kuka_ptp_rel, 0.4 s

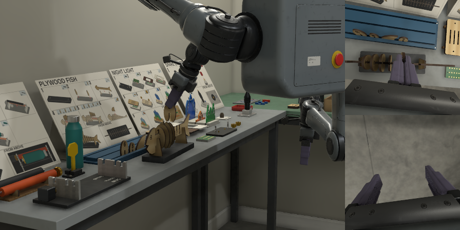R joints -10 -4 29 118 15 -103 99, 324 -431 812, 9 -1 -100, 60 -80 6, 94. L joints 115 3 -118 101 -74 -8 28, 531 44 1037, 48 20 -85, 39 -92 1, 5. Torso joints 516. Base. Camera -1063 1220 1321, 79 -59 -16, -60 -80 -1

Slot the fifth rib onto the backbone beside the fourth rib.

L: PTP_REL {A1 1.06, A2 -3.94, A3 -4.26, A4 -0.67, A5 2.23, A6 2.70, A7 7.05}
L: GRIP(0.4)
